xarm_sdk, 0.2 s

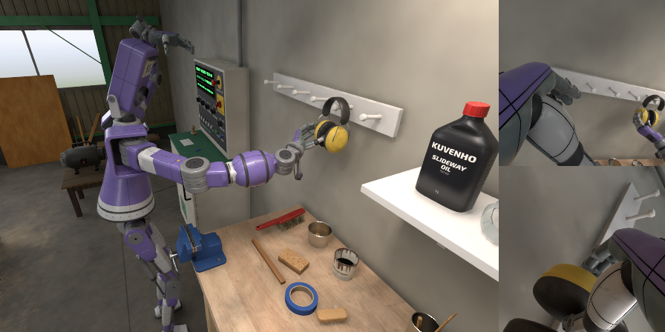R 651 -467 493, 93 -19 31, 19 98 0, 47, tips 15 16 124, 21 77 125, 4 77 125, -12 72 122. L 270 82 752, 16 -82 -55, -98 -9 -15, 96, tips 15 12 123, 21 -106 124, 4 -106 125, -13 -107 122. Camera -7 -1221 861, 38 80 -47, 90 -43 0
right.set_servo_cartesian([651.1, -467.2, 493.0, 0.6, 71.8, -10.6])
right.set_gripper_position(413)
right.move_thumb(15.1, 15.8, 124.4)
right.move_index(20.6, 77.5, 125.5)
right.move_middle(3.8, 77.4, 125.4)
right.move_ring(-12.0, 72.5, 122.1)
left.set_servo_cartesian([270.5, 82.3, 751.6, -164.4, -55.1, -97.5])
left.set_gripper_position(850)
left.move_thumb(15.0, 12.0, 123.1)
left.move_index(21.1, -105.6, 124.2)
left.move_middle(4.0, -106.2, 125.3)
left.move_ring(-12.6, -106.9, 121.5)

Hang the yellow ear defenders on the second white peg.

right.set_servo_cartesian([675.2, -467.8, 491.2, 1.7, 71.2, -10.0])
right.set_gripper_position(280)
right.move_thumb(12.6, 30.8, 122.3)
right.move_index(21.1, 68.7, 124.4)
right.move_middle(4.1, 72.1, 124.2)
right.move_ring(-11.6, 70.9, 121.9)
left.set_servo_cartesian([270.0, 82.5, 751.7, -164.3, -55.1, -97.5])
